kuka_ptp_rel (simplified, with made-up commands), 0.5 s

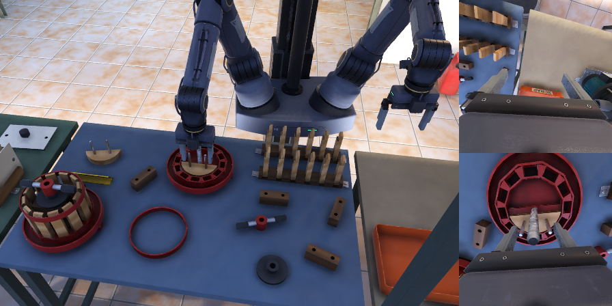R joints -4 21 -25 100 -12 55 -4, 433 -353 99, 0 0 -100, 14 99 0, 72. L joints -16 14 -8 89 -18 81 12, 441 231 248, 0 0 -100, 0 100 0, 110. Torso joints 452. Base. Camera 1252 -246 931, -71 -1 -70, -1 100 0

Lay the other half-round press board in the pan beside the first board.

R: PTP_REL {A1 -0.77, A2 -2.26, A3 0.07, A4 -1.67, A5 -0.05, A6 3.83, A7 0.26}
